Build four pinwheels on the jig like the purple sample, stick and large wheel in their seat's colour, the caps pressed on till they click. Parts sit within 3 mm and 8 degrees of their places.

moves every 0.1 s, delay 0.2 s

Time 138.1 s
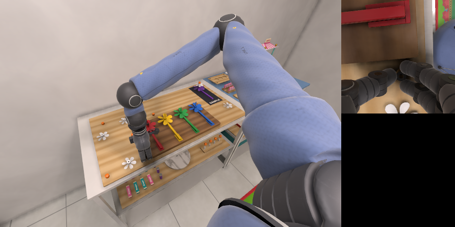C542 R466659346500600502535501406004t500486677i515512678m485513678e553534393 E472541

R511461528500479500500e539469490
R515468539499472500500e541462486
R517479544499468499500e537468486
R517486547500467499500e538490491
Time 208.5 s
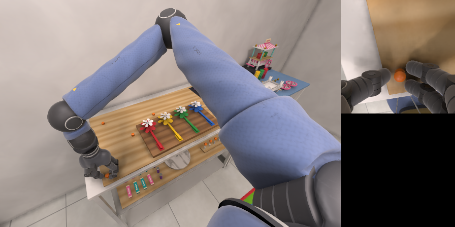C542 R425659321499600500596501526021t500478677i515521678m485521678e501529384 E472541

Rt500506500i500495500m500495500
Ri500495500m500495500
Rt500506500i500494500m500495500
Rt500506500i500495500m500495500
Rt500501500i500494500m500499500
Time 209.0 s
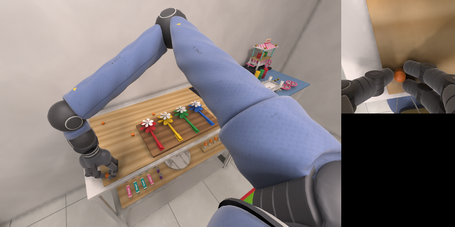C542 R425659321499600500596501526012t500483677i515517678m485517678e501529384 E472541

Rt500500499i500494499
Rt500504498i500498499m500496499
Ri500500499
hold
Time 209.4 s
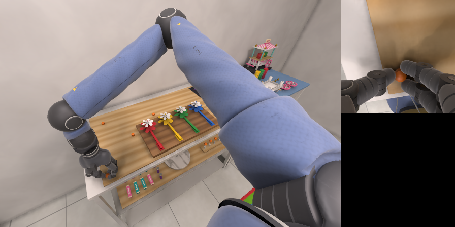C542 R425659321499600500596501526007t500484677i515512679m485516679e501529384 E472541

Rm500497499
hold
hold
R501496501
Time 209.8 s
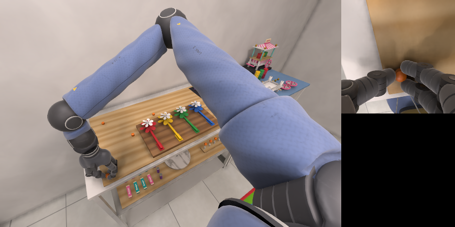C542 R425659321499600500596501526006t500485677i515513678m485515679e501529384 E472541

R503491505
R510487519
R519484535e543485510
R527482548e556483511
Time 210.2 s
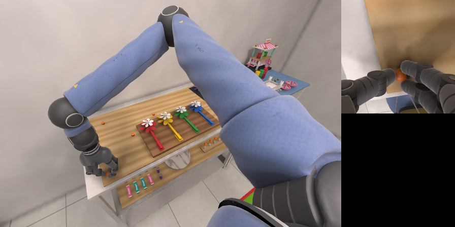C542 R426656323499600500596501526006t500485677i515513678m485515679e503528384 E472541

R530480554e563483510
R531480557e563485507
R531480557e561486504
R531480556500500499500e556488501
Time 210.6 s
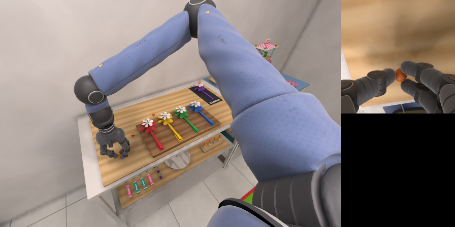C542 R438648344498600500596502526006t500485677i515513678m485515679e524521388 E472541

R531480557e552489498
R530480557e550491497
R530481556e544491495
R528485551
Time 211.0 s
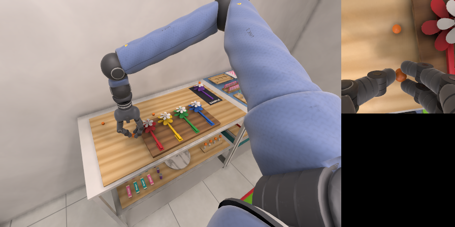C542 R451640368499600499596502526006t500485677i515513678m485515679e549516388 E472541

R524490543501500499500
R516498528
R508505515
R502505505
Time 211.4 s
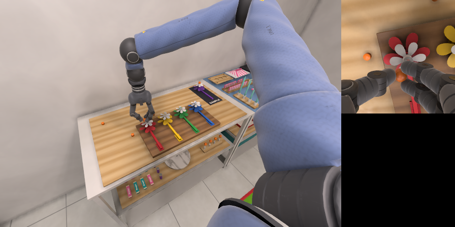C542 R463634389499600499596501526006t500485677i515513678m485515679e565514386 E472541

hold
hold
R500501498
hold
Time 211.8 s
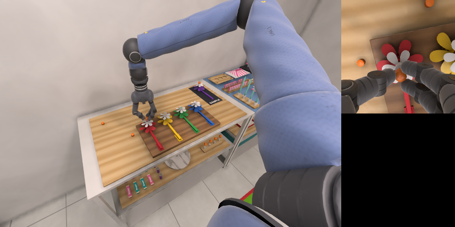C542 R464636392499600500596501526006t500485677i515513678m485515679e567515386 E472541

hold
R499502499
R499504499
R499507498
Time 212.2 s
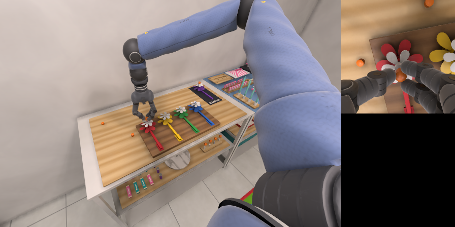C542 R464636392499600500596501526006t500485677i515513678m485515679e567515386 E472541

R499509498
hold
R500502499
hold
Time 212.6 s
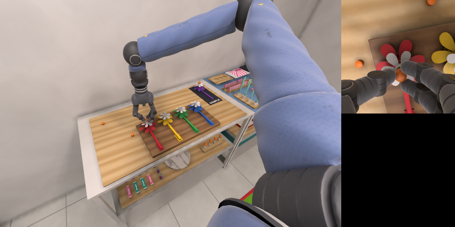C542 R464639391499600500596501526006t500485677i515513678m485515679e566516387 E472541

hold
R499500499t500502500m500497499
Rt500501500i500499500m500499500
Rt500499500i500501500m500501500
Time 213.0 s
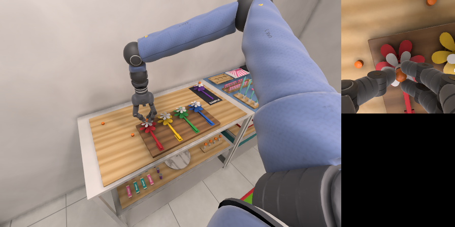C542 R464639391499600500596501526006t500485677i515513678m485515679e566517387 E472541

Rt500498499i500503500m500502500
Rt500497500i500504500m500504500
Rt500496500i500505500m500505500
Rt500496500m500503500
